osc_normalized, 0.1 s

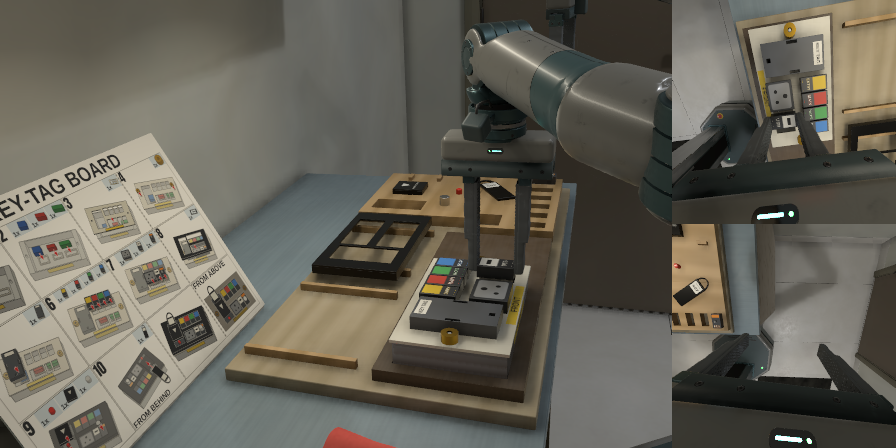R 477 -330 216, 0 0 -100, 0 -100 0, 128. L 416 404 103, 0 0 -100, 99 12 0, 45. Base. Camera 210 1177 469, 46 -81 -36, -88 -46 -7

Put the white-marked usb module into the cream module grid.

[0.000, 0.000, 0.000, 0.000, 0.000, 0.000, -1.00, 0.000, 0.000, 0.000, 0.001, 0.005, 0.002, 0.52, 0.000, 0.000, 0.000]
